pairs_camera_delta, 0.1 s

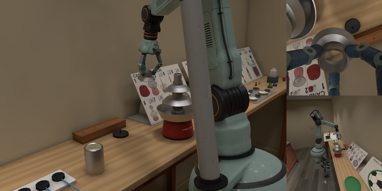R 18 -108 1270, -8 91 40, -99 -13 8, 39, tips 0 -27 145, 22 13 145, -25 14 145. Base. Camera 1369, -3 -96 -27

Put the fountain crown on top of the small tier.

position x=+39 y=-23 z=+20 rotation rx=-4.0 ry=+6.5 rz=-1.3 grip=-15 thumb thumb_x=+0 thumb_y=+31 thumb_z=-17 index index_x=-37 index_y=-22 index_z=-29 middle middle_x=+38 middle_y=-24 middle_z=-28 | base forward=+0 left=+0 turn_left=+0.0
